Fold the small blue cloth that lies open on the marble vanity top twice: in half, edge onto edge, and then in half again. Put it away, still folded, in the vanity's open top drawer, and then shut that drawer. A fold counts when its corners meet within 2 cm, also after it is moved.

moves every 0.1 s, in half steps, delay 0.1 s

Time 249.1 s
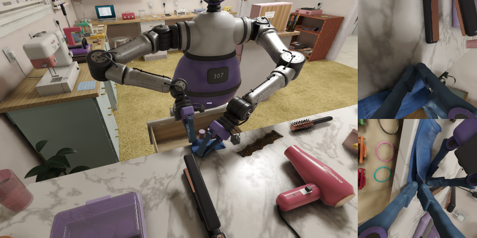C538 R510626373524567430522426437002e420565421 L515629360435564460445423466000e611575432

R498500491
hold
hold
hold
R500510500
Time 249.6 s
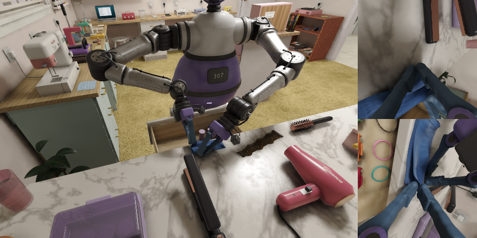C538 R510626371524567430522426437002e420565421 L515629360435564460445423466000e612575432

R500518500e505502496
R499520498
R499518498
R500512500
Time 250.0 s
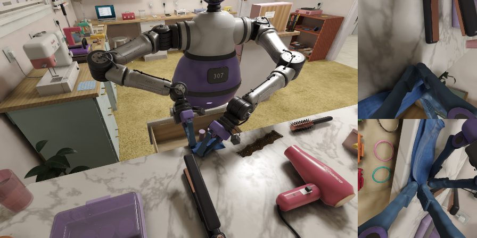C538 R509629371524567430522426437002e421566421 L515629360435564460445423466000e611575432

L500496500
L497478497e498482494
L496462495e498472491
L490472503
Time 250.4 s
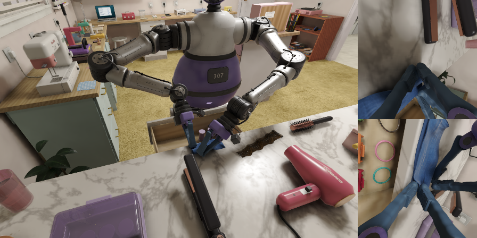C538 R510630371524567430522426437002e421567421 L515627360435564460445423466000e612574431

L489490512
L487498516
L489498515
L492498509
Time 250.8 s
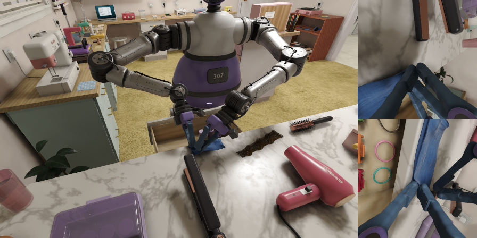C538 R510630371524567430522426437002e421567421 L513624362435564460445423466000e611570431

hold
hold
R500504500 L496514501500506500500
L491526502500510500500
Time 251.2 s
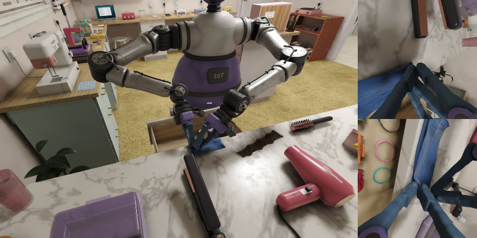C538 R510630371524567430522426437002e421567421 L512623363435564460445423466000e611570431

L493528498500508500500
L498522494
L499516493
L499510493
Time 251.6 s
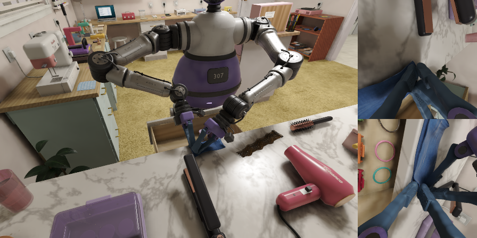C538 R510630371524567430522426437002e421567421 L510629363433564463443423469000e609575431

L500506494
L502504496
hold
L503502500
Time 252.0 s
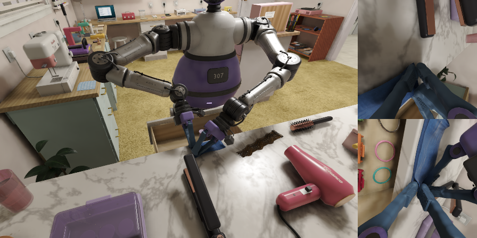C538 R510630371524567430521426437002e421567421 L510630362433564463444423469000e608577432

L508492509
L514484517
L516492516
L516506510e518492500
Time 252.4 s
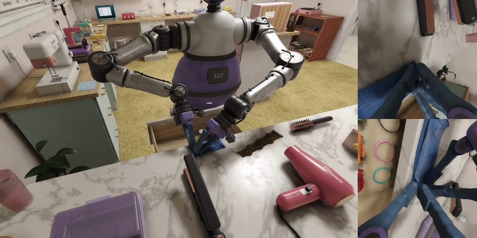C538 R510630371524567430522426437002e421567421 L512628364433564463443423469000e611575432

L511512501
L508512494
L504508492
L502500496
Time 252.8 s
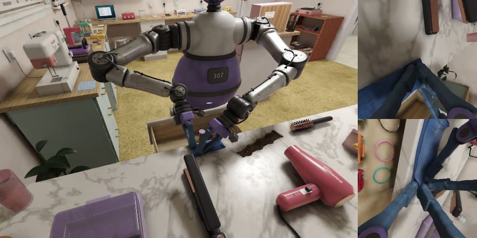C538 R510630371524567430521426437002e421567421 L515630364433564463443423469000e613575432

L508492506
L513484515
L516490516
L516504510
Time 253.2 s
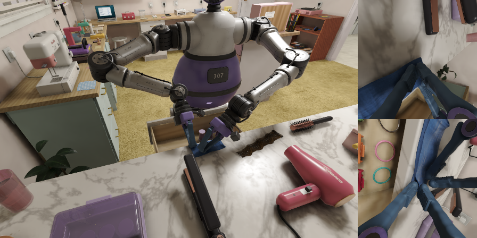C538 R510630371524567430522426437002e421567421 L516628365433564463443423469000e616573432

L513512500
L508514494
hold
L502500496
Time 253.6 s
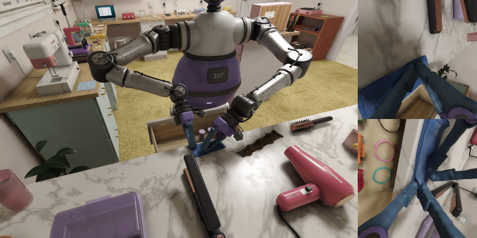C538 R510630371524567430521426437002e421567421 L519630366433564463443423470000e619574433

L505490496
L509476498
L517466499
L521468500
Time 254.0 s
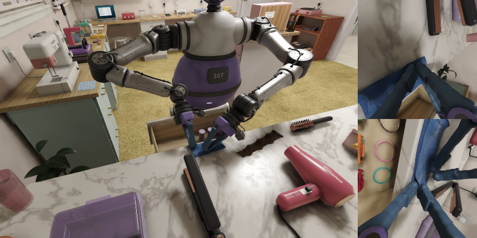C538 R510630371524567430522426437002e421567421 L520627365433564463444423469000e620573433

L514480498
hold
L500500500
hold
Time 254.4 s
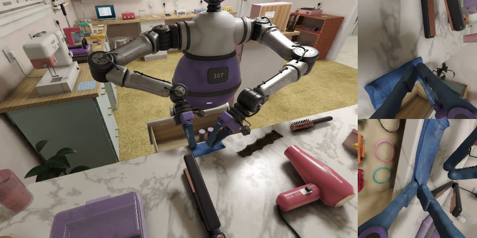C538 R510630371524567430521425437002e421567421 L523623365433564463443423469000e623571433

hold
hold
hold
hold
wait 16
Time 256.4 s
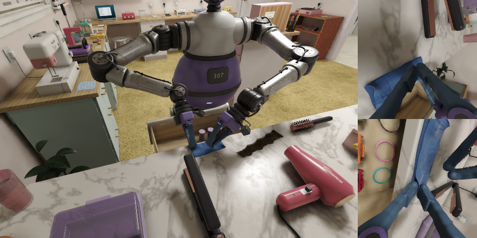C538 R510630371524567430522426437002e421567421 L523623365433564463443423469000e623571433

hold
hold
hold
hold
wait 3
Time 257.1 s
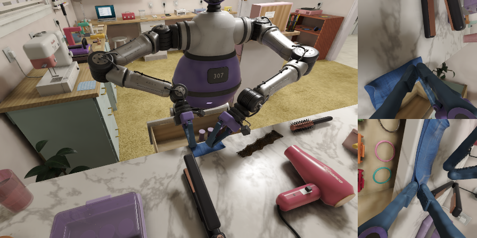C538 R510630371524567430522426437002e421567421 L523623365433564463443423469000e623571433

hold
hold
hold
hold
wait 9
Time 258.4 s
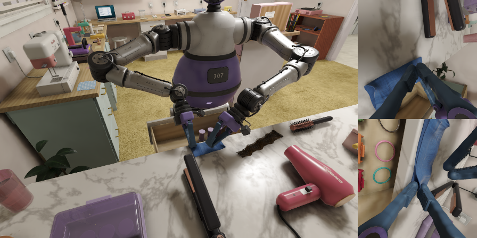C538 R510630371524567430522426437002e421567421 L523623365433564463443423469000e623571433

hold
hold
hold
hold
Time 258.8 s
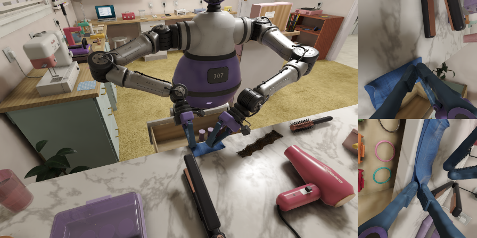C538 R510630371524567430522426437002e421567421 L523623365433564463443423469000e623571433

hold
hold
hold
hold
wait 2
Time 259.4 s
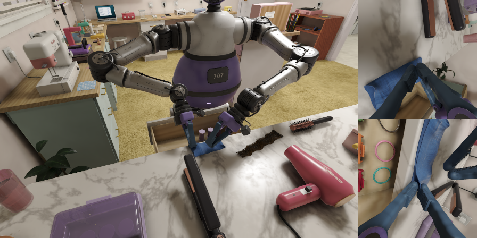C538 R510630371524567430522426437002e421567421 L523623365433564463443423469000e623571433

hold
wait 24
L482510497e479500494
L465522493e458510491
L457526492e452516493
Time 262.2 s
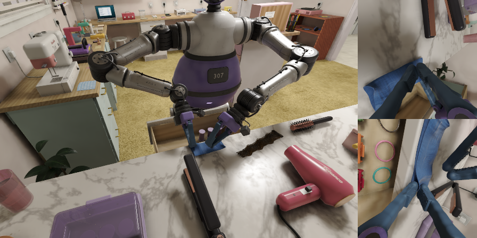C538 R510630371524567430522425437002e421567421 L522624365433564463444423469000e621571432

L459526492
R498500501 L472520495
R500496500502500499511 L486516496
R502492496
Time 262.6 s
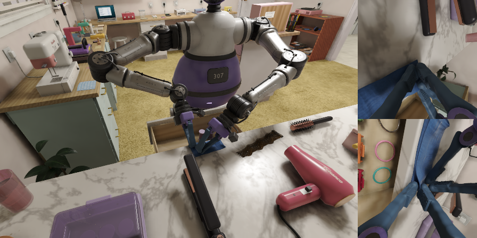C538 R509630371524567430522426437002e421567421 L514629364433564463443423469000e612574432

R502488493500500500518
R502488493 L500502500
R502494499500500500505
R498496507
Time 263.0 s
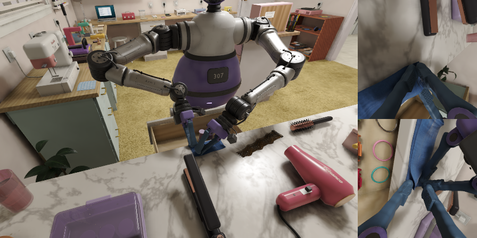C538 R510628370525567430521426436020e421566421 L513630363433564463443423469000e611575432

R494498518
R492500528
R490498532500502500513
R490486532
